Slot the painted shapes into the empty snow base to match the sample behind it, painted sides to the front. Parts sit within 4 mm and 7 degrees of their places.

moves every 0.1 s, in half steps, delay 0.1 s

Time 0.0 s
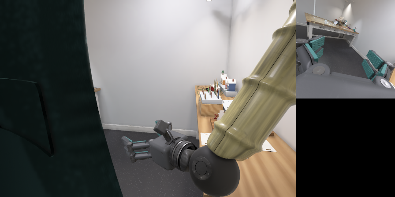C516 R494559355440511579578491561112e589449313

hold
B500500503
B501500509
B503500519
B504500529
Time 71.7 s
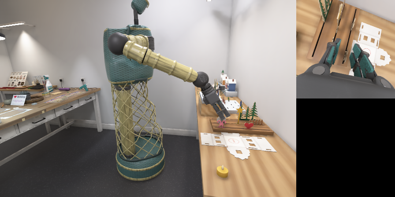C516 R601584453554583487477500403038e461482470

hold
hold
hold
hold
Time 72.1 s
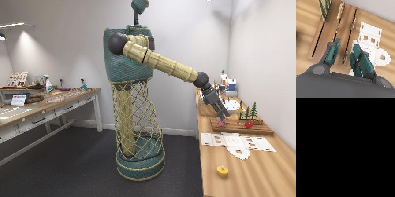C516 R601584453554583487477500403038e460482471

hold
hold
hold
R497506500
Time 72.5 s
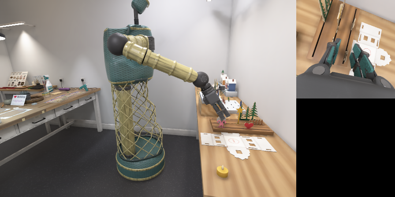C516 R601584453554583487477500403038e460482471

R496518491500500500486
R494536489
R497550492
R499546496
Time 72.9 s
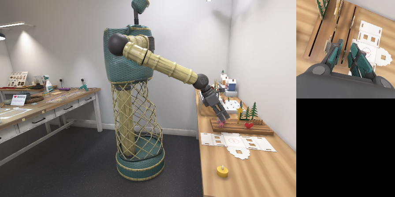C516 R600588452554583487477500403024e461483471

R498534501
R497518502
R500506503
hold
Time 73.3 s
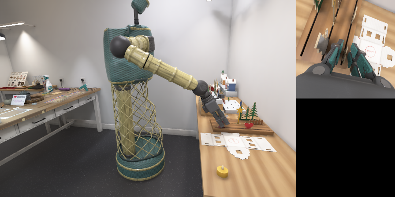C516 R600595451554583487477500403024e463486470

R498500504500500500476
hold
hold
hold
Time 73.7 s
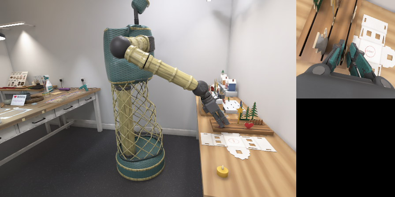C516 R600595450554583487477500403008e463486470

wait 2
R499500506
hold
R499500508
hold
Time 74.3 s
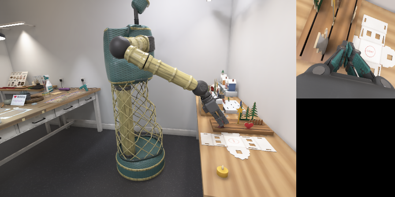C516 R600595450554583487477500403002e462486470

hold
hold
R499490506
R500476507
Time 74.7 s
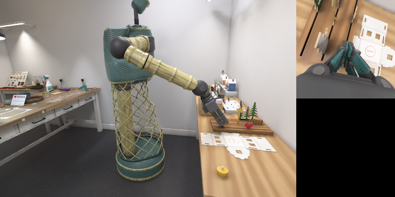C516 R600594451554583487477500403002e462486470

R506456511500504500500
R512440519500508500500
R520422527500514500500
R528412534500518500500
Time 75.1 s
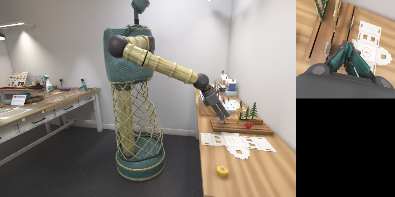C516 R601584453553583485472500404002e459484471

R538416541500524500500
R545430546500528500500
R551454552500532500500
R555476554500536500500
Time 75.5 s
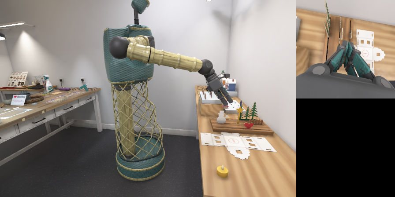C516 R609567461550583475455500411002e462486470

R558496554498538501500
R561508554500538500500
R561516554500538500500
R560516553500538500500
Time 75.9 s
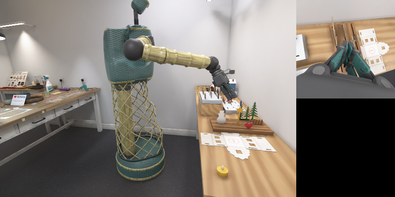C516 R622565474541583462432500427002e481491467

R558516554500540500500
R558514554501540502500
R558514554501538502500
R558514557500538500500
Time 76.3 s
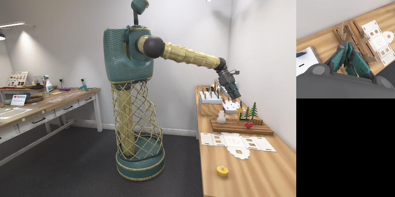C516 R634568486528583452413500450002e508490466

R554516559500538500500
R551518562500538500500
R545522566500538500500
R537526572500538500500
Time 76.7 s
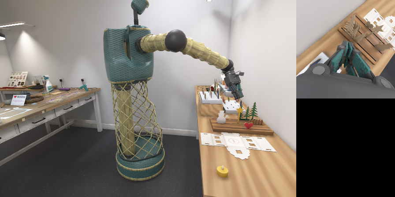C516 R647573500511583445402500480002e544481474

R529528578502540499500
R524530582503538500500
R519532581501536502500
R514534575500534500500
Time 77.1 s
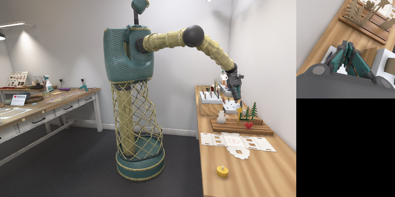C516 R652580516495583444400499509002e569475487

R509534558500526500500e561508542
R508528541500518500500
R504520522502510499500
R500512507502504499500
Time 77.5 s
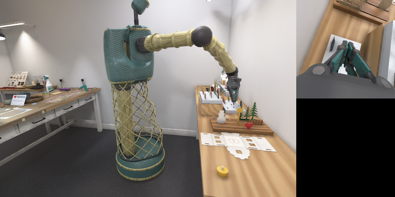C516 R654586525487582445403500523002e579476494

hold
hold
R502504493
hold
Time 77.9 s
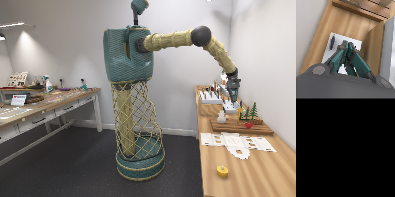C516 R654587526486583446403500524002e580477495

hold
hold
R496494505
R496492505
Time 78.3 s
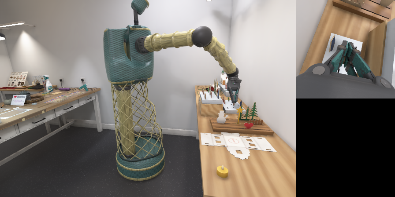C516 R654587525486583446403500524002e580477495

hold
hold
hold
hold
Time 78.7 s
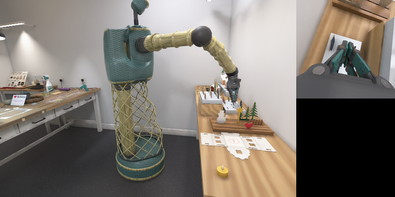C516 R654586526486583446403500524002e579477495

hold
hold
R499500498
hold
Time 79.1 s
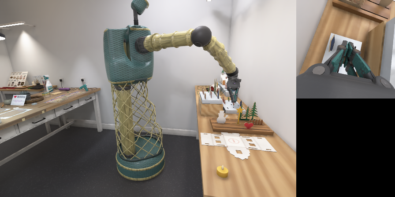C516 R654587525486583446403500524002e579477495

hold
hold
hold
hold
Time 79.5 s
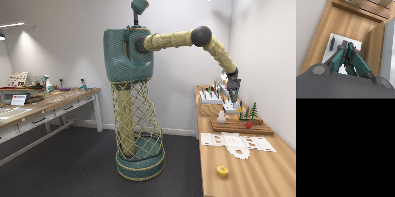C516 R654587525486583446403500524002e579477495

hold
hold
hold
hold
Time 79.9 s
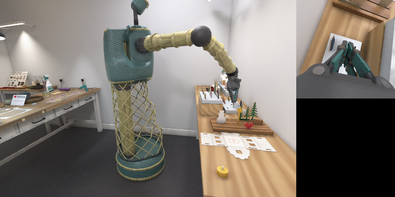C516 R654587525486583446403500524002e579477495

R500498500
R500500500
R500500500
hold
hold
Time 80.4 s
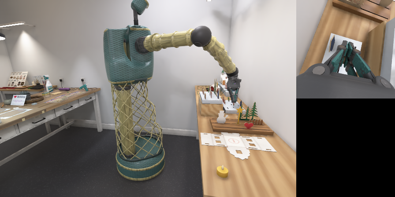C516 R654587525486583446403500524002e579477495

hold
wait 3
R499510498
R499520496
R500522497
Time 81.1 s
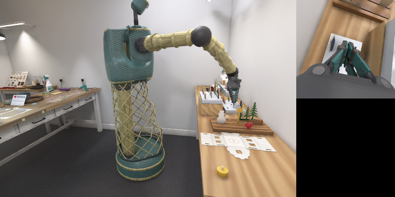C516 R654588525486583446403500524002e579477495

R501518502500500500500
R500514503
R500514500
R500506500
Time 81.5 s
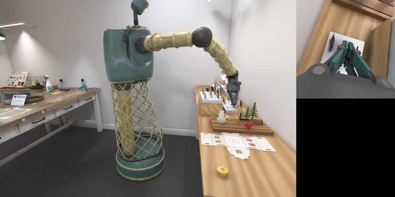C516 R654592524486583446403499524002e581478496

hold
hold
hold
hold
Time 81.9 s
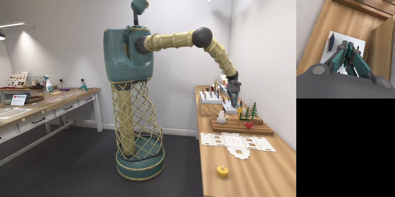C516 R654593524486583446403499524002e581478496

hold
hold
hold
R498500501500500500510
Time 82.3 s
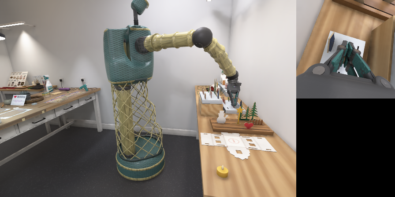C516 R654593524486583446403499524002e581478496

hold
hold
hold
R500494500
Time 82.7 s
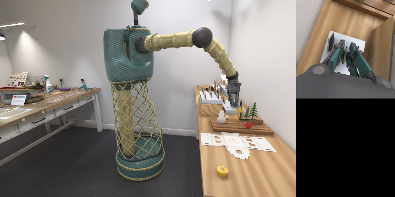C516 R654593524486583446403499524016e581478496

R500484500
R498470497500498500500
R495452486500492500500
R492440473500484500500
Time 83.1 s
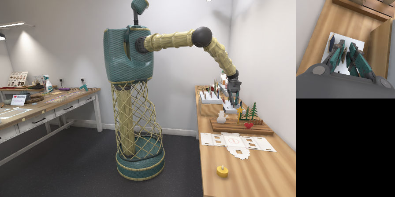C516 R654590524486583446403499523016e580477495

R487438460500476500500
R484442449500468500500
R483450440500464500500
R479458438498462501500
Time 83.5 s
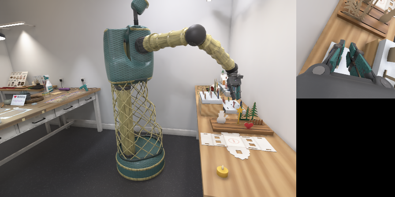C516 R652578516496583445400499506016e566476485

R473464440498462501500
R466470445499460498500
R458474451499460498500e383530458
R452478456500462500500e381528465
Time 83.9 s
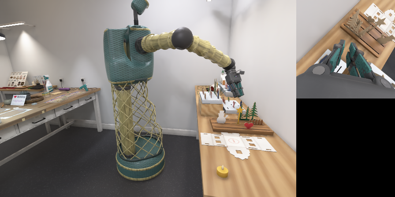C516 R647570503512583446403499478016e544481474

R449486458500462500500
R447494460498462501522
R447498462498462501500
R447504462500462500500
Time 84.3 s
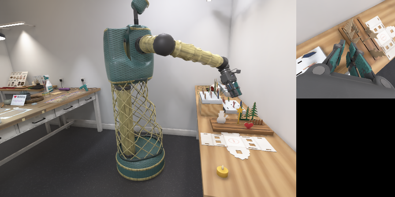C516 R637567493526584452413499451017e518488467

R447504462499460498500
R447502462499460498500
R447502462500462500500
R448504464500462500500
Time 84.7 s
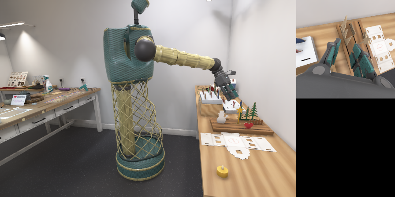C516 R626568483539584462431499427038e492492466

R448506464500462500500
R448508464500462500500
R448512464500462500500e436470511
R453516468500466500500
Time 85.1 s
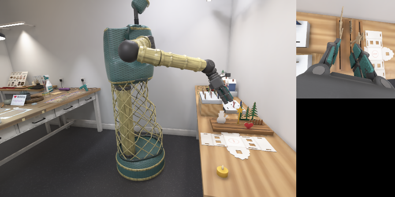C516 R615570474548584475455499411038e471491469

R464518472500474500500
R474518479500480500500
R486516488501488502500
R494512495
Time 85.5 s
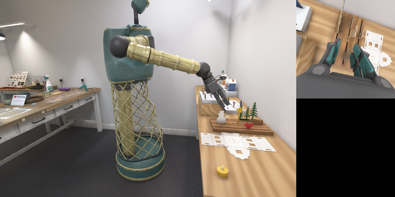C516 R607573468552584486475499403038e462485470

R499508498500498500500
hold
hold
hold
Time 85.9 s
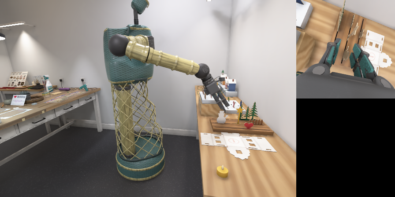C516 R606574467553584487477499403038e462484470

hold
hold
R502502499
R502504499
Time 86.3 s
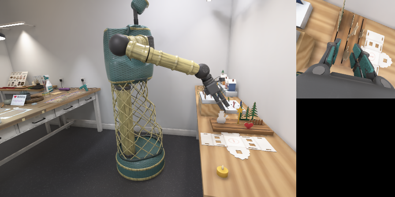C516 R606575467552584487477499403038e462484470

hold
hold
hold
hold
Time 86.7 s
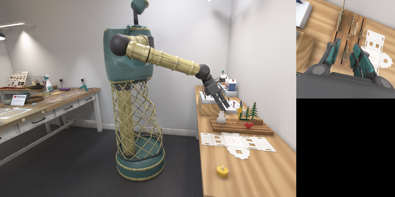C516 R606575467552584487477499403038e463485470

hold
hold
hold
hold
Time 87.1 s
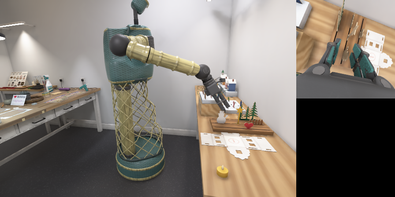C516 R606575467552584487477500403038e463485470

hold
R499496506500500500500
hold
hold
